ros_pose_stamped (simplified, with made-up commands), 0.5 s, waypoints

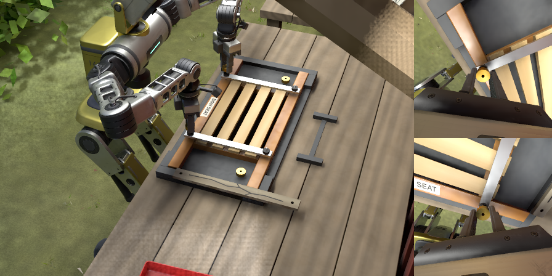R 303 -175 936, 0 0 -100, 53 -85 0, 29. L 303 164 937, 0 0 -100, 78 -62 0, 29. Base. Camera 874 -1475 2130, -28 70 -66, 93 36 -1
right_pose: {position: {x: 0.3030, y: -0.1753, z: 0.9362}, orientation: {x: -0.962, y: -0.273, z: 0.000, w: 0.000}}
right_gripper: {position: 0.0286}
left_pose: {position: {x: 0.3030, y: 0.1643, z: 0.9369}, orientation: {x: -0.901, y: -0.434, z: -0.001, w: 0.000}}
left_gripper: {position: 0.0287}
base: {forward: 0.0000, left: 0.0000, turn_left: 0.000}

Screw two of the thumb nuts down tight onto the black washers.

right_pose: {position: {x: 0.3029, y: -0.1753, z: 0.9312}, orientation: {x: -0.962, y: -0.273, z: -0.001, w: 0.000}}
right_gripper: {position: 0.0011}
left_pose: {position: {x: 0.3032, y: 0.1643, z: 0.9314}, orientation: {x: -0.901, y: -0.434, z: -0.001, w: 0.000}}
left_gripper: {position: 0.0000}
base: {forward: 0.0001, left: 0.0000, turn_left: 0.000}
